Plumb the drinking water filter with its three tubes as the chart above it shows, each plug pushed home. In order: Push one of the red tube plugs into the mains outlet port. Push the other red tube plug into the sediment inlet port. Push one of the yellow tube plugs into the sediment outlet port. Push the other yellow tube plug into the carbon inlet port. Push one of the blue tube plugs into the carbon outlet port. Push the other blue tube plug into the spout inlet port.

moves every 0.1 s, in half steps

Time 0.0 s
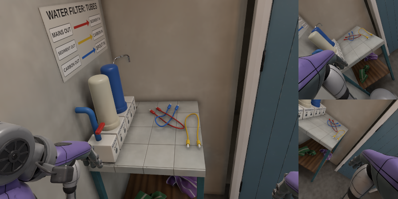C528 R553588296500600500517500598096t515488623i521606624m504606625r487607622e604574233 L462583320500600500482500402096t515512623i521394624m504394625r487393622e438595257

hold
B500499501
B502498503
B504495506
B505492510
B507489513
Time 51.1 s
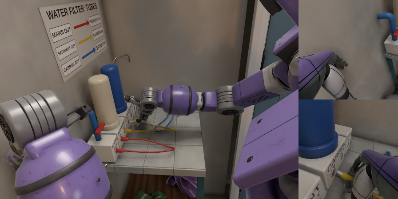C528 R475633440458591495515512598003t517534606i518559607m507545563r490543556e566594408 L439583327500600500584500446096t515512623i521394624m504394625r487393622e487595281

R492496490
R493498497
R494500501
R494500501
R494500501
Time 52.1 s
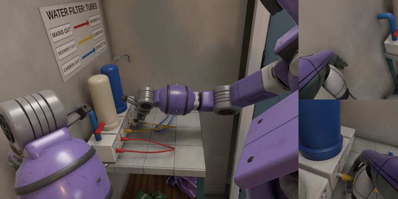C528 R472633440458591495515512598003t516534606i518558607m507545563r490543556e563592407 L439583327500600500584500446096t515512623i521394624m504394625r487393622e487595281

hold
hold
hold
hold
R496498501t504512494i502488493m500500501
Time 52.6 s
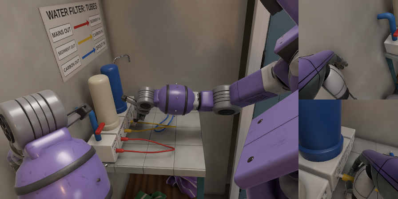C528 R472633440458591495515512598002t516534606i518558607m507545563r490543556e563592407 L439583327500600500584500446096t515512623i521394624m504394625r487393622e487595281

R496496499t504515492i503485491
R494496499t505516492i504484491
R490498500t505516492m500500499
R484498499
R482498500
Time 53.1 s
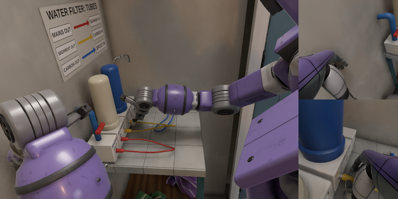C528 R470633440458591495516512598002t516534605i518558608m507545563r490543556e561592407 L439583327500600500584500446096t515512623i521394624m504394625r487393622e487595281

R482496500
R477496499
R475496499
R477498499
Rt504516492
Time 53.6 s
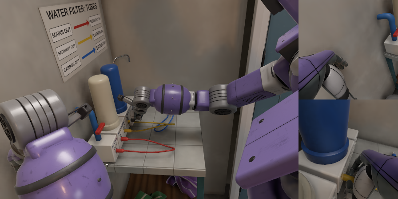C528 R469632441458591496516512598001t515535605i518558607m507545562r490543556e559591406 L439583327500600500584500446096t515512623i521394624m504394625r487393622e487595281

hold
R494500499
R505500497
R505500497
Rt504516491i504483489
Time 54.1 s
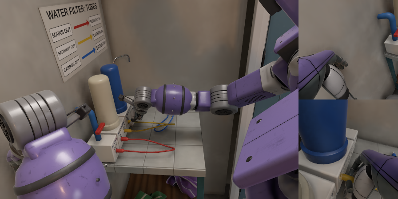C528 R469632441458591496515512598001t516535605i518558608m507545562r490543556e560592406 L439584327500600500584500446096t515512623i521394624m504394625r487393622e487595281

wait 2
R500500498t502512494i503487493
R500498498t501504498i501495498
R509486502500508500500t500499500i500501500
R520472506502518500500t500499500e504494509
R534468515504526499500t500498499i500501499
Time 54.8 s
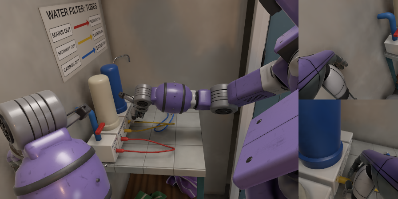C528 R472629442458591500524511596003t516533606i518559608m507545562r490543556e561591407 L439584327500600500584500446096t515512623i521394624m504394625r487393622e487595281

R542474524503532497500t500497500i500503500m500500501r500500501
R547484529502536498500t500492501i499509500m500499505r500498505
R552488534503538497500t500492502i499509500m500498507r500497506
R557492537503536497500t501495501m500499507r500498506
R562494540503536497500t501498500m500500506r500500505
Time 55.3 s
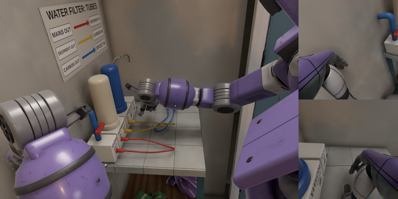C528 R486625451462591516554508583016t517525607i517569608m507543570r490540563e563591409 L439583327500600500584500446096t515512623i521394624m504394625r487393622e487595281

R564500542503536495500m500501504r500500504
R563504544503536495500m499500503e515496513
R561508544503536495500
R556510543502534498500m500500501
R553514540502534498500
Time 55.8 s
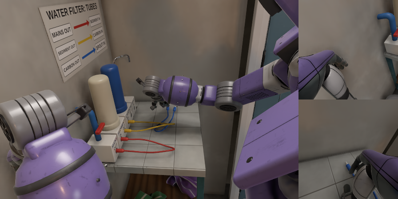C528 R503626464472592529579505561017t517524607i517569608m506543574r490540566e567591411 L439583327500600500584500446096t515512623i521394624m504394625r487393622e487595281

R551516536503536495500
R539518531503536495500
R532522524501534496500
R524524517501532496500
R515526511502528498500
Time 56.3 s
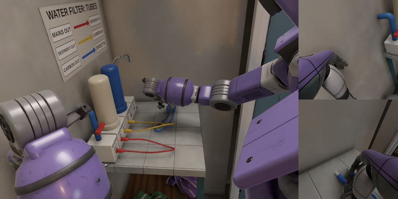C528 R513632471487592537594501533017t517524607i517569608m506543574r490540566e563589410 L439583327500600500584500446096t515512623i521394624m504394625r487393622e487595281

R506516507500516498500
R502504502500504498500
R500500500
hold
hold
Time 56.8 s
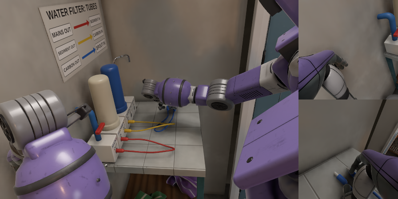C528 R514634471489592537596500529017t517524607i517569608m506543574r490540566e560588409 L439583327500600500584500446096t515512623i521394624m504394625r487393622e487595281

R501514512t500503500i500498500
R501528522500498500500t500503499i500498499
R502528518t500502500i500498500
R500518510500498502500t500501499i500498499
R500512502t500503499i500496499m500500497r500500498
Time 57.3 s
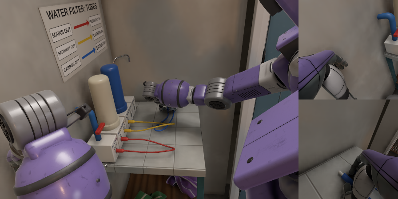C528 R514638475489592538596500530012t517527606i518566607m506543574r490540566e558586409 L439583327500600500584500446096t515512623i521394624m504394625r487393622e487595281

Rt500505498i501494498r500500497
Rt500499501i500502502m500500501r500500501
R500510500i499505503
Ri499506503m500501503r500500503
Ri499505502
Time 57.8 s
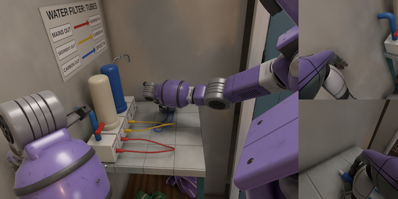C528 R514638475489592538595499530013t517527606i518566608m506544575r490540566e557586409 L439584327500600500584500446096t515512623i521394624m504394625r487393622e487595281

Ri499504501
Ri499504501
Rt500502500i499500500
Rt500505500i500495500
Rm500499499
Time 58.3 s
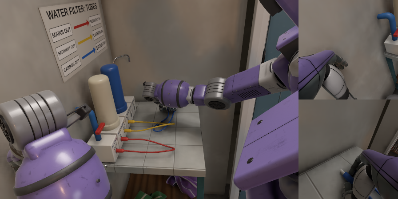C528 R514638475489592538595499530009t517530607i517564608m506544575r490540567e557586409 L439583327500600500584500446096t515512623i521394624m504394625r487393622e487595281

Ri500495500r500500499
Ri501494500
Rt500501500i501494500
Rt500499500i500499499
Rt501502498i501497497m500500499r500500499
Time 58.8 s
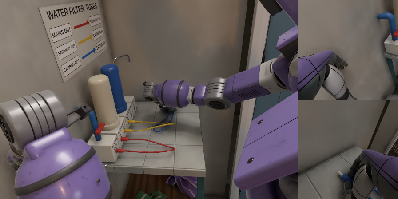C528 R514638475489592537595500530005t517531607i518560608m506543574r490540566e557586409 L439583327500600500584500446096t515512623i521394624m504394625r487393622e487595281

Rt501507496i501494496m500500497r500500497
Rt501509496i501493496
Rt500507497m500500497r500500497
Rt501509496i502491496m500500497r500500497
R500508500m500500497r500500497
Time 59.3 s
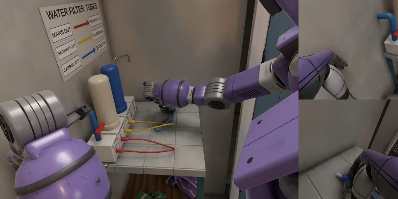C528 R514638475489592537595500530003t518533606i519558607m506543569r490540561e557586409 L439583327500600500584500446096t515512623i521394624m504394625r487393622e487595281

R498498498500492502500m500500497r500500497
R497486495499486504500m500500497r500501497
R499484496499488504500i500492497m500500497r500501497
R500492498t500505497i500495498m500500497
Rt500503498i500496498r500501499
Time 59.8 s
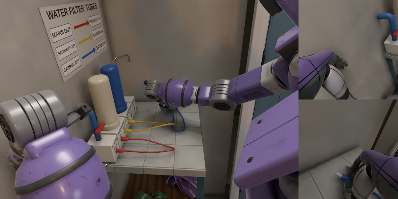C528 R513636474484592536593502537002t518534606i518558608m506544565r490541557e562589410 L439583327500600500584500446096t515512623i521394624m504394625r487393622e487595281

Rm500501498r500502499
hold
hold
R494492493500488502500
R489484486499472506500e545514511
R483482479498464509500e552514513
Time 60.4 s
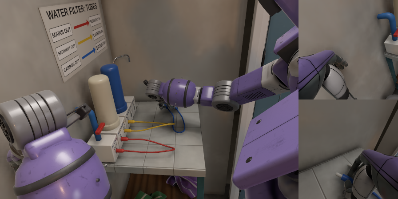C528 R512634473479592534589504546003t518534606i518558608m506544563r490543556e567590411 L439584327500600500584500446096t515512623i521394624m504394625r487393622e487595281

R476484474495462507500t500504498i501495497
R469488470495462507500
R467490468495464507500t500503498i501496498
R465494469495464507500
R460498468493464506500
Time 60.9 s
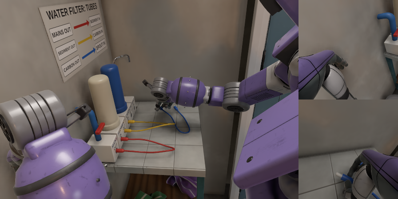C528 R503631464463591520567511573003t518534606i519558608m506544563r490543556e575593412 L439583327500600500584500446096t515512623i521394624m504394625r487393622e487595281

R456500468493462506500
R455502469493462506500
R455504471493462504500
R454504477493464504500t500505498i501494497
R453506481493464504500t500504498i501495497e491490508
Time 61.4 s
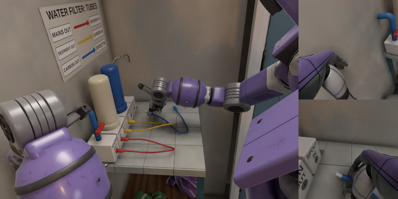C528 R490632455456590499537519591003t518534606i519558608m506544563r490543556e575593412 L439583327500600500584500446096t515512623i521394624m504394625r487393622e487595281

R456506487493464504500
R460506492492470502500t501506497i501494497
R463504498494480501500i501493496
R469504500498490500500t500508496i501492496
R476502503t500505497i501494497m500501499
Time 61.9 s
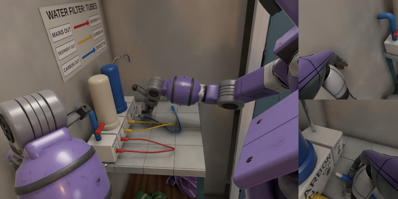C528 R480633453457589484515524596003t518534606i518558608m506544563r490543556e569590413 L439583327500600500584500446096t515512623i521394624m504394625r487393622e487595281

R484500503t500503498i501496498
R490498502
R494500501m500500501
hold
R500500500
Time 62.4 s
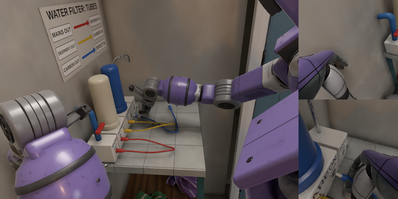C528 R477633453457589485515524596003t518534606i519558608m506545563r490543556e566589412 L439583327500600500584500446096t515512623i521394624m504394625r487393622e487595281

hold
hold
hold
hold
hold
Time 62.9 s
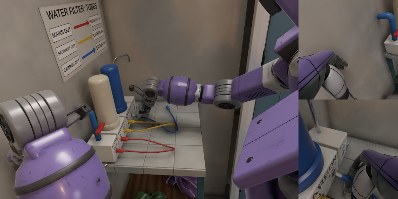C528 R477633453456589485515524596003t518534606i519558608m506545563r490543556e566589412 L439583327500600500584500446096t515512623i521394624m504394625r487393622e487595281

hold
hold
hold
hold
hold
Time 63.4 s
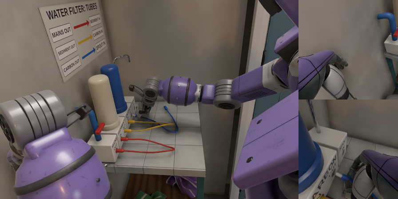C528 R477633453457589485515524596003t518534606i519558608m506545563r490543556e566589412 L439583327500600500584500446096t515512623i521394624m504394625r487393622e487595281

hold
hold
hold
hold
hold
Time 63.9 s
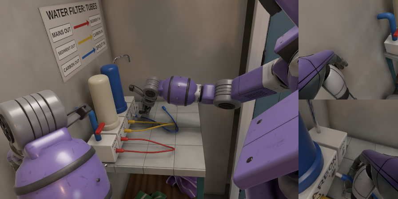C528 R477633453457589485515524596003t518534606i519558608m506545563r490543556e566589412 L439583327500600500584500446096t515512623i521394624m504394625r487393622e487595281

hold
hold
hold
hold
hold
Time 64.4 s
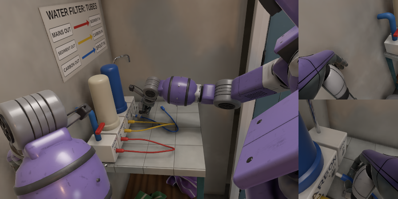C528 R477633453456589485515524596003t518534606i519558608m506545563r490543556e566589412 L439583327500600500584500446096t515512623i521394624m504394625r487393622e487595281

hold
hold
hold
hold
R496498499
R494498499
